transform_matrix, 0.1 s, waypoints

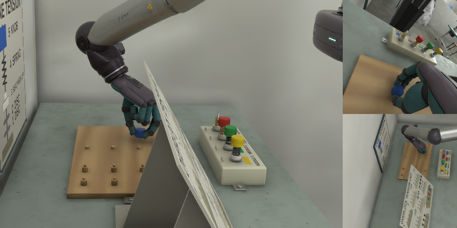R 528 -43 26, 0 0 -100, -97 26 0, 17, tips 15 30 124, 24 62 125, 6 61 125, -10 40 60, -21 39 54. Base. Camera 511 1062 423, -4 -95 -30, -100 3 5
matrix: -0.262 -0.965 0.002 0.528 -0.965 0.262 -0.001 -0.043 0.000 -0.002 -1.000 0.026; gripper: 0.017; thumb: 0.015 0.030 0.124; index: 0.024 0.062 0.125; middle: 0.006 0.061 0.125; ring: -0.010 0.040 0.060; little: -0.021 0.039 0.054
base: 0.000 0.000 0.000

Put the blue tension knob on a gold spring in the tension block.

matrix: -0.268 -0.963 0.000 0.508 -0.963 0.268 0.002 -0.043 -0.002 0.000 -1.000 0.070; gripper: 0.002; thumb: 0.016 0.043 0.119; index: 0.023 0.055 0.123; middle: 0.006 0.056 0.122; ring: -0.010 0.041 0.057; little: -0.021 0.040 0.052
